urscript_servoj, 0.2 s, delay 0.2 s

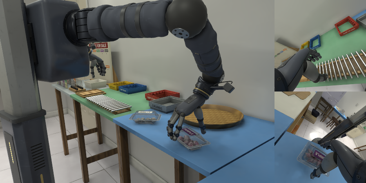R joints 90 91 -124 101 107 -86 -145, 237 -478 40, 0 0 -100, -86 52 0, 96, tips 15 -12 123, 21 104 125, 4 106 126, -13 107 122, -28 103 103. L joints 80 69 -88 142 46 -78 78, 420 220 185, 0 0 -100, -100 0 0, 60, tips 15 -10 124, 21 -84 125, 4 -84 125, -12 -85 122, -27 -87 109. Torso joints 698. Camera -387 -807 352, 73 65 -22, 66 -75 -5
servoj([1.5659, 1.5960, -2.1585, 1.7711, 1.8670, -1.5014, -2.5292]) # right
rq_move(0) # right
set_thumb([0.015, -0.012, 0.123]) # right
set_index([0.021, 0.104, 0.125]) # right
set_middle([0.004, 0.106, 0.126]) # right
set_ring([-0.013, 0.107, 0.122]) # right
set_little([-0.028, 0.103, 0.103]) # right
servoj([1.3917, 1.1998, -1.5425, 2.4722, 0.7943, -1.3660, 1.3550]) # left
rq_move(97) # left
set_thumb([0.015, -0.010, 0.124]) # left
set_index([0.021, -0.084, 0.125]) # left
set_middle([0.004, -0.084, 0.125]) # left
set_ring([-0.012, -0.085, 0.122]) # left
set_little([-0.027, -0.087, 0.109]) # left
set_torso([0.698])

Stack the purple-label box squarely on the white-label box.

servoj([1.5308, 1.5620, -2.1800, 1.7412, 1.8768, -1.4441, -2.5493]) # right
set_index([0.021, 0.105, 0.125]) # right
set_middle([0.004, 0.106, 0.125]) # right
set_little([-0.028, 0.105, 0.102]) # right
set_thumb([0.015, -0.009, 0.124]) # left
set_index([0.021, -0.085, 0.125]) # left
